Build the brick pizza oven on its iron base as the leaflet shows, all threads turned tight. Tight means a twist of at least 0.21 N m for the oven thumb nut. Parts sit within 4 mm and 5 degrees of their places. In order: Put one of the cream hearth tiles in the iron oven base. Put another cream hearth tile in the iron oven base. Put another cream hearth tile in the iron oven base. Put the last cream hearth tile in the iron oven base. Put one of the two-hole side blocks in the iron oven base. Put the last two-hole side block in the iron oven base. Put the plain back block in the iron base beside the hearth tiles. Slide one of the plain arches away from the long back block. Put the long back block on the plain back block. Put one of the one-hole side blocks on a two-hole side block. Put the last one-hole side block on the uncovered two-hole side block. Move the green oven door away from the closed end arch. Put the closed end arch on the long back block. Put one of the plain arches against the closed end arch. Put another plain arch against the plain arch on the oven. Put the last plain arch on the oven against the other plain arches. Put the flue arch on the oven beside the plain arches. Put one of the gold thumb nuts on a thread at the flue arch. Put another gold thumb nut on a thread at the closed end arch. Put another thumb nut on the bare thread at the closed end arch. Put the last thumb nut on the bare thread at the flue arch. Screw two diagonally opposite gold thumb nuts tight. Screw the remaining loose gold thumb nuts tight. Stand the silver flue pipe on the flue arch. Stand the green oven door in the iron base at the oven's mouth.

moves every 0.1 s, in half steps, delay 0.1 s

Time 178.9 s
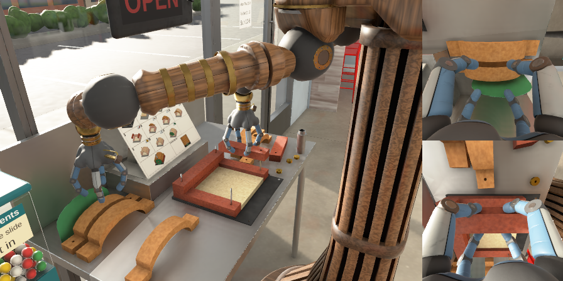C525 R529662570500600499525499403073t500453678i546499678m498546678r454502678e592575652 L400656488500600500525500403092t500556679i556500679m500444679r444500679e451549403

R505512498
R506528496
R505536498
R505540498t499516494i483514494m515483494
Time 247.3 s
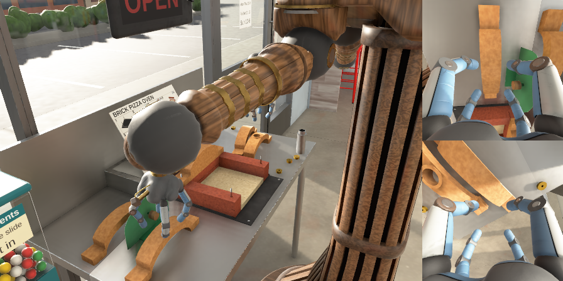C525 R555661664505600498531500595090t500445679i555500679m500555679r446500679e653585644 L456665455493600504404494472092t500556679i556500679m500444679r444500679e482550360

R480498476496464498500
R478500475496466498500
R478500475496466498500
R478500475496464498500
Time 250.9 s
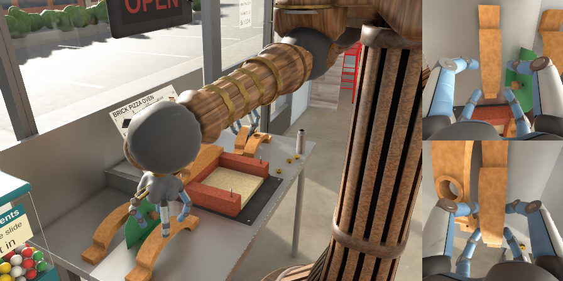C525 R538675646510599496457507590075t500450678i546502678m502545678r452498678e633585650 L456665455493600504404494472092t500556679i556500679m500444679r444500679e483550360

R502428501i481495493m495481493
R503406499500498500500i481494493e499456517
R499396493500490500500e493448521
R495400487499482502500e491448520
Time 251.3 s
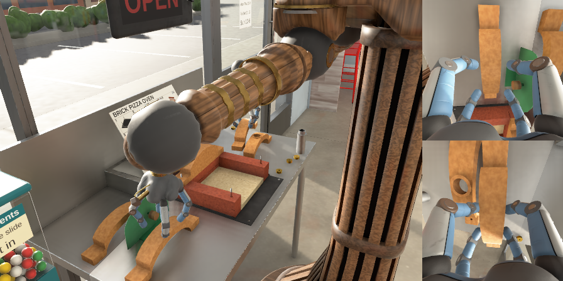C525 R538662646509599497457507590073t500451678i545503678m503544678r453497678e635579652 L456665455493600504404494472092t500556679i556500679m500444679r444500679e483550360

R490420472497472503500i481493493m494481493r520505493e487460516
R486442461497466503500e479470513
R486460457497464501500e476478511
R486468457497464501500i481492493m493481493r520506493e476484509
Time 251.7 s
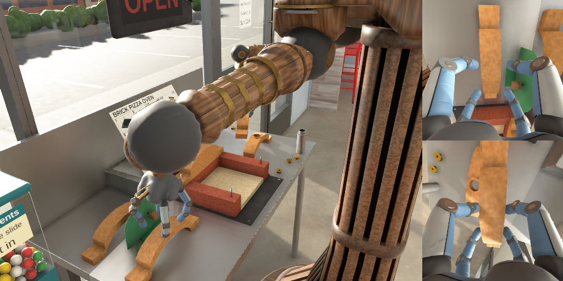C525 R535645640508600497440507579073t500451678i545502678m503544678r453497678e633570655 L456665455493600504404494472092t500556679i556500679m500444679r444500679e483550360

R485474459498464504500e477486508
R485478459498466504500i481491492m492481493r520507493e475486507
R487480460497466503500e473488506
R485482459497464503500i481490492e472492505
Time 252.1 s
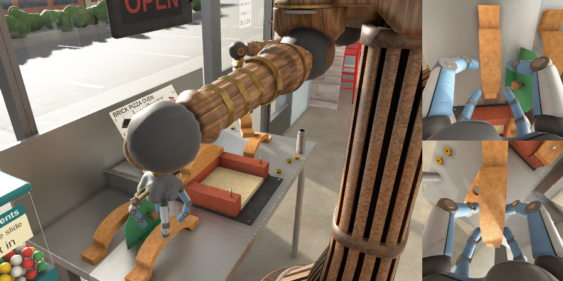C525 R532641631507600498420506560073t500451678i545502678m503544678r453497678e629567657 L456665455493600504404494472092t500556679i556500679m500444679r444500679e483550360

R485484459498464504500e470492504
R487484460501464503500e467488505
R488486458499464502500i481489492m491481493r520508493e467488505
R486486457498466504500e468492504
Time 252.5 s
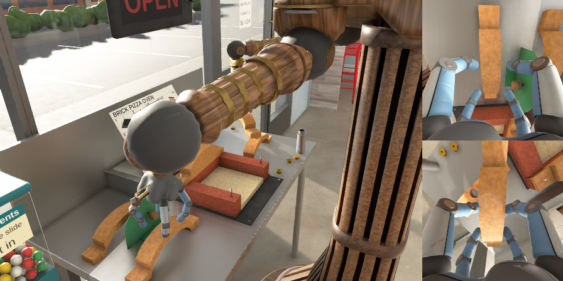C525 R528638621505600500405505532073t500451678i545502678m503544678r453498678e621565658 L456665455493600504404494472092t500556679i556500679m500444679r444500679e483550360

R486486457498466504500e466492503
R487486460499464502500i481488492m490481493r520509493e466492503
R487486460499464502500e464492502
R487486460498464504500e465492500
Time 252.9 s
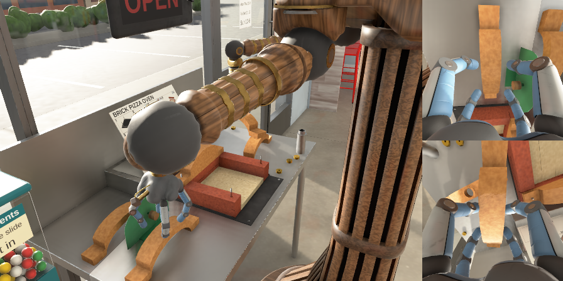C525 R524636612503600500400503504074t500451678i545502678m503544678r453498678e614563659 L456665455493600504404494472092t500556679i556500679m500444679r444500679e483550360

R486486457498464504500t500514495i481487492m489481493e462488501
R487484460499466502500
R487486460501466503500
R485486459501464503500i481486493m488482493r520510493
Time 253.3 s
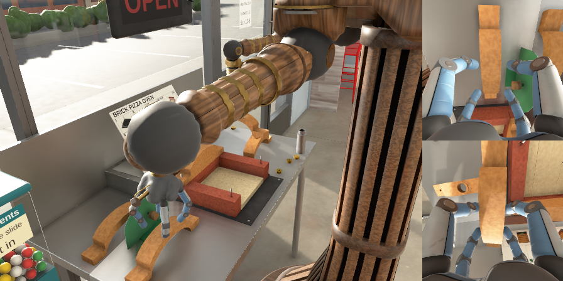C525 R521635604502600500402502480074t500451678i545501678m503544678r453498678e609561659 L456665455493600504404494472092t500556679i556500679m500444679r444500679e483550360

R486486457499464502500
R488486458499464502500
R487486460501464503500
R487486460501466503500e455486494
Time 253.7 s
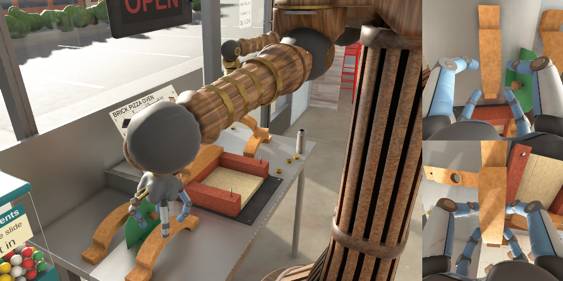C525 R517633595500600501411500454074t500450678i545501678m503544678r453498678e600560658 L456665455493600504404494472092t500556679i556500679m500444679r444500679e483550360

R487486460501466503500i481486492m487482493r520511493e455484494
R487486460501464503500e457484494
R487486460501464503500
R487484460501464503500
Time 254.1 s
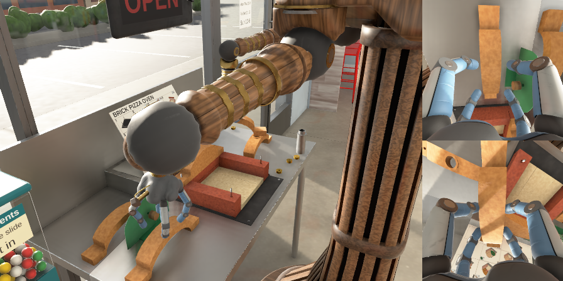C525 R513631585498600502430500429074t500450678i545501678m503544678r453498678e588556656 L456665455493600504404494472092t500556679i556500679m500444679r444500679e483550360

R489486460502464501500m486482492r521512492
R489486460502464501500
R487486460501466503500
R488486458503466503500
